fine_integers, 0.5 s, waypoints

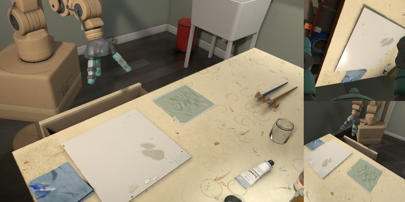R 454 -288 165, 30 -32 -90, 58 -68 44, 133, tips 0 -80 120, 70 40 120, -69 40 120. Camera 683 -1030 638, -6 79 -61, 99 11 4
45441,-28808,16452,25451,9450,2475,13280,0,-8025,11984,6960,4018,11980,-6901,3984,12020

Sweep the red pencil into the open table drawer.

done
